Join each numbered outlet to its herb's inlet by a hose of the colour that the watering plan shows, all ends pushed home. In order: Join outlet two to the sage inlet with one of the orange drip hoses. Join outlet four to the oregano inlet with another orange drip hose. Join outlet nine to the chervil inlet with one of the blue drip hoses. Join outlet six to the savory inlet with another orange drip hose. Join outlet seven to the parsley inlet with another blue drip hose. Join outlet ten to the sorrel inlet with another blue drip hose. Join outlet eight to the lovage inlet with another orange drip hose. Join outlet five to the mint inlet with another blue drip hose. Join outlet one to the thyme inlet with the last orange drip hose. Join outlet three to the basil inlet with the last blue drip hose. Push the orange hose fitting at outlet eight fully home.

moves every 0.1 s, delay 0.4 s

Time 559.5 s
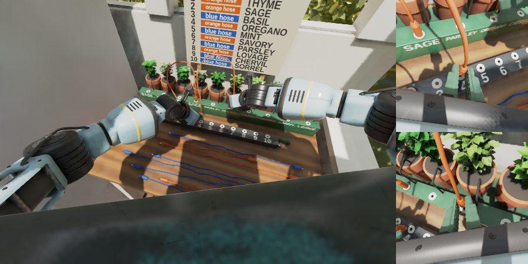C554 R537636391482571568597500525012e599568305 L501644376552571547567500426012e421586295

hold
hold
hold
hold
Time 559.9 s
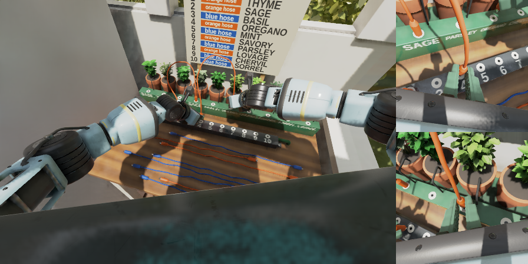C554 R537637391482571568597500525012e599568305 L501644376552571547567500426012e421587295

hold
hold
hold
hold
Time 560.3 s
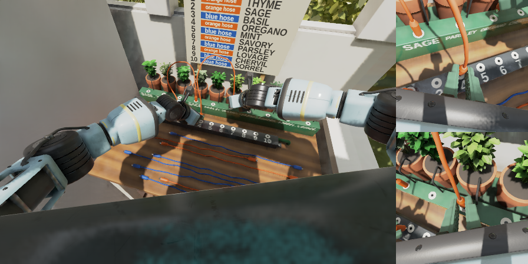C554 R537637391482571568597500525012e599568305 L501644376552571547567500426012e421587295

R500502500501500500500 L500502500500500499500
R499504499501500499500 L500504499
R499505499 L500505499
R499504499 L500505499
R500505499 L500505499
R500506500 L500506500
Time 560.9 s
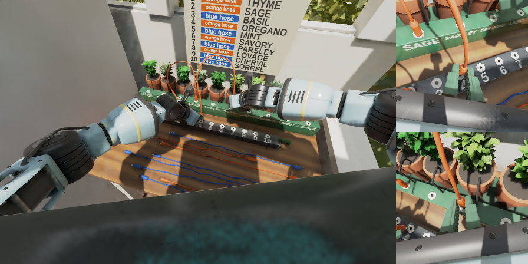C554 R537637391482571568597500525012e599568305 L501644376552571547567500426012e421587294

R500506500 L500506500
R500506500 L500506500
R500506500 L500505500501500500500
R500507500 L499506500
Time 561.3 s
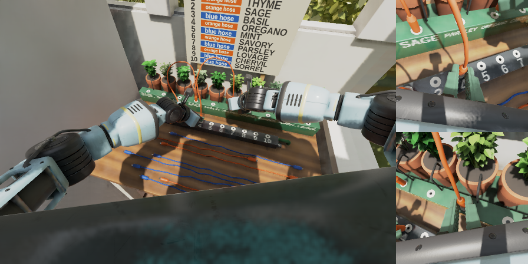C554 R536639390483571568597499525012e598570305 L501646375553571547567500426012e422588294

R499507500 L499508500
R499509500 L499510500499500500500
R499510500 L499510500
R499511500 L500511500
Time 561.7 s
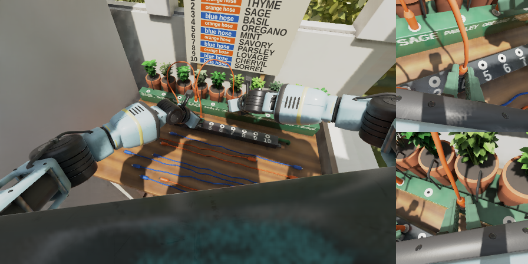C553 R536641390483571569597499525012e597571305 L501648376553570548567500426012e423589294

R500510500 L500510500
hold
R499506500 L499506500
R499503500 L499504500
